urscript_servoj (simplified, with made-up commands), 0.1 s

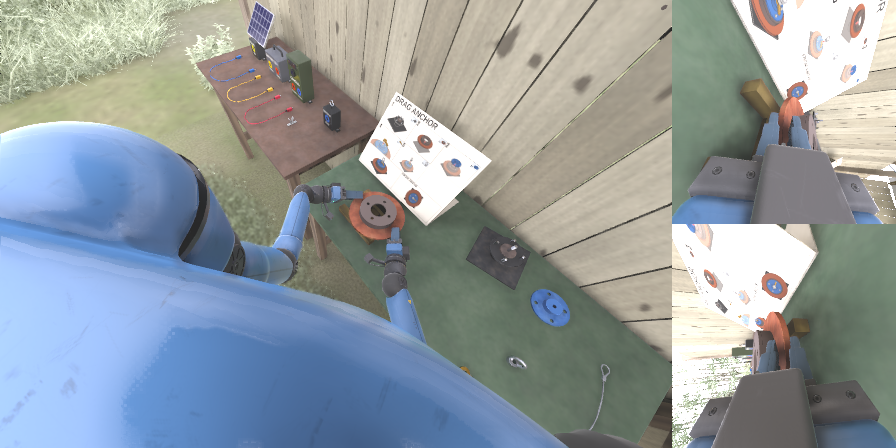R joints -36 -11 94 -58 -23 133, 511 5 78, 91 25 -32, -20 -41 -89, 19. L joints 22 11 69 76 -71 -31, 598 203 79, 60 -75 -28, -17 -46 87, 18. Torso joints 774. Base. Camera 93 33 830, 41 22 -89, 47 -88 0
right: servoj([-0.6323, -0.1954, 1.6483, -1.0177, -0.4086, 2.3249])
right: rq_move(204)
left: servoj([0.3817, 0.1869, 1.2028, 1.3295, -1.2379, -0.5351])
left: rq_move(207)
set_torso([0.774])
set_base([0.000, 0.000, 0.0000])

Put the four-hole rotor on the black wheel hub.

right: servoj([-0.5361, -0.2251, 1.7699, -0.6186, -0.3553, 1.8737])
right: rq_move(224)
left: servoj([0.3358, 0.1012, 1.3977, 1.3170, -1.1951, -0.4184])
left: rq_move(228)
set_torso([0.775])
